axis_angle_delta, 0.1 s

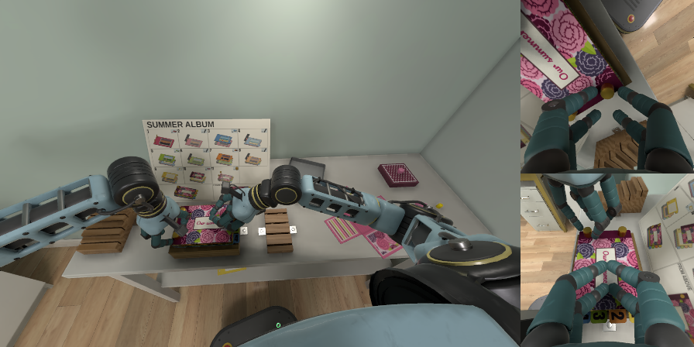R 398 -6 100, 25 73 -64, 95 -32 0, 0, tips 18 -6 130, 19 7 131, -19 8 130, -19 -5 130. L 408 122 91, 8 6 -100, -59 80 0, 26, tips 19 22 131, 19 -21 131, -19 -16 130, -19 16 130. Base. Head -20 49. Camera 126 -27 564, 62 -23 -75, -34 -94 0

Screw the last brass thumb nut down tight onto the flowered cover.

right position: 0.0 0.0 -0.1; rotation: -0.81 0.57 -0.15 0.1; thumb: 0.0 0.1 -0.1; index: 0.0 -0.3 -0.2; middle: 0.0 -0.3 -0.1; ring: 0.0 0.3 -0.1
left position: 0.0 0.0 0.0; rotation: 0.00 0.02 1.00 1.8; gripper: 2.7; thumb: 0.0 0.1 0.0; index: 0.0 -0.1 0.0; middle: 0.0 -0.4 0.2; ring: 0.0 0.5 0.1
base: 0.0 0.0 0.0
